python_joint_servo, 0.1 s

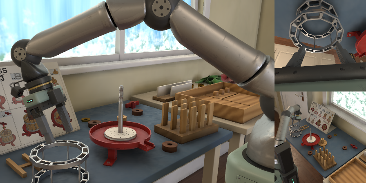R joints 52 51 4 65 3 88 14, 422 -427 143, -18 37 -91, -90 -44 0, 76. Torso joints 490. Base. Camera 787 207 434, -70 -67 -23, -70 71 3
arm.servo_j([0.915, 0.893, 0.071, 1.127, 0.048, 1.529, 0.241])
arm.gripper.move(0.076)
torso.move(0.490)
base.move(0.000, 0.000, 0.000)

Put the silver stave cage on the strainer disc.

arm.servo_j([0.905, 0.979, 0.075, 1.028, 0.055, 1.607, 0.245])
